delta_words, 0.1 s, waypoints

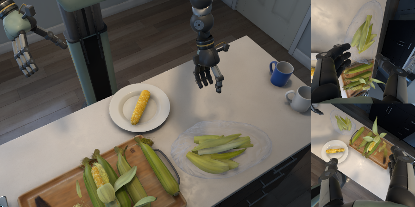R -328 601 632, 56 72 -40, -39 -20 -90, 126, tips 0 -75 145, 23 74 147, 0 74 147, -23 74 147. L 195 809 693, 21 88 -42, 41 -47 -78, 62, tips 0 41 145, 23 -39 147, 0 -39 146, -23 -39 147. Camera 1063, -1 80 60, 100 1 0

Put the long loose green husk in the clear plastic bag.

done
